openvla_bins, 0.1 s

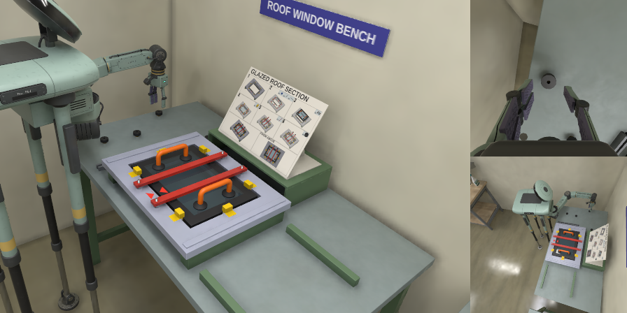R -379 -269 2016, -8 85 53, 80 37 -47, 56. Base. Camera 953, 8 -84 -53

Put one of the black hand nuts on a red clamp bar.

128 128 129 128 128 128 118 128 128 128
